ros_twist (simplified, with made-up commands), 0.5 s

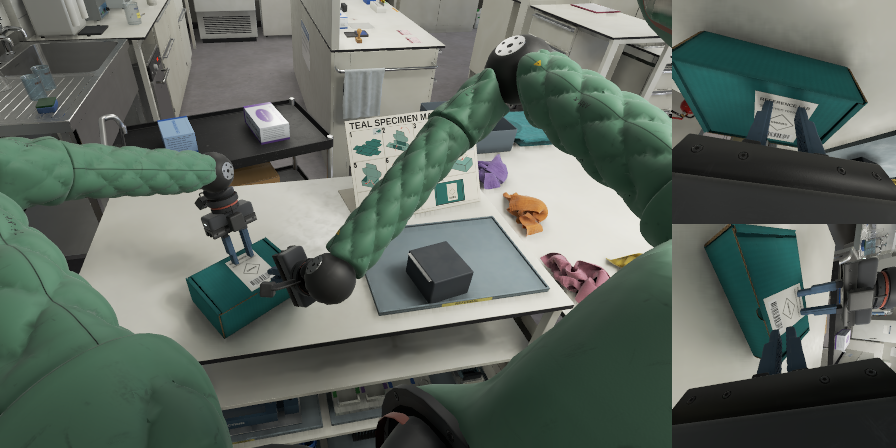R 663 100 138, 77 28 -57, 54 19 82, 8. L 796 146 95, -32 -11 -94, 33 -94 0, 30. Base. Camera 43 235 774, 72 -32 -62, -39 -92 2

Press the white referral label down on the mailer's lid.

right_twist: {linear: {x: -0.002, y: -0.102, z: 0.057}, angular: {x: 0.00, y: 0.00, z: 0.00}}
right_gripper: {position: 0.020}
left_twist: {linear: {x: -0.044, y: -0.017, z: 0.017}, angular: {x: 0.00, y: 0.00, z: 0.00}}
left_gripper: {position: 0.030}
cmd_vel: {linear: {x: 0.000, y: 0.000}, angular: {z: 0.000}}
